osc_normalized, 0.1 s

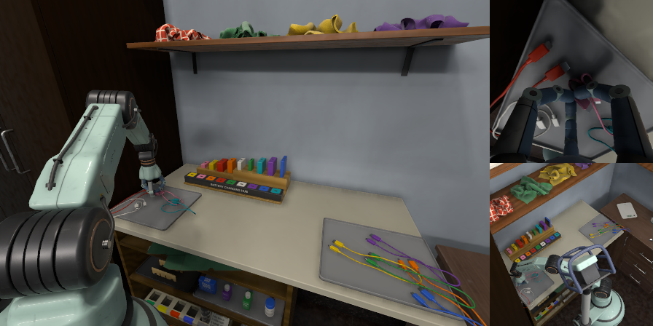R 514 363 13, -1 -1 -100, 12 -99 0, 4, tips 0 -3 132, 12 6 132, -12 6 133. Base. Camera -144 -360 551, 85 35 -40, 38 -93 0

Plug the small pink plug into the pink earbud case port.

[0.000, -0.001, 0.029, 0.000, 0.000, 0.000, 1.00, 0.000, 0.000, 0.000, -0.009, -0.003, -0.006, 0.008, -0.004, -0.006, 0.000, 0.000, 0.000]
